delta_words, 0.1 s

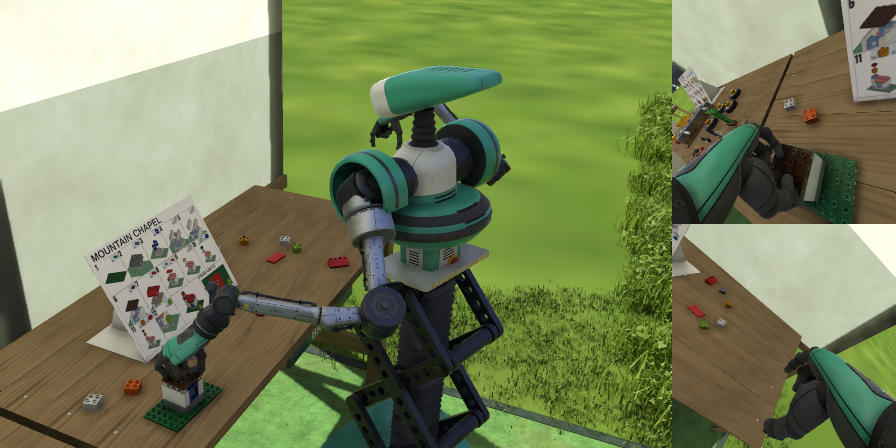R 188 705 2105, 0 100 0, -93 0 37, 49, tips 15 3 124, 15 91 125, 7 44 74, -10 40 66, -22 39 59. L -315 939 1163, 0 100 2, 96 0 29, 15, tips 18 -26 107, 18 -67 108, 6 -45 63, -10 -42 56, -22 -41 51. Base. Camera 1798, 1 43 90, 100 -3 0

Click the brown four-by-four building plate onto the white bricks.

R right 0 open 1t500500500i500500500m500500500r500500500l500500500 L down 1 away 1 close 15t501491496i501509496m500500500r500501500l501500501 B500500500
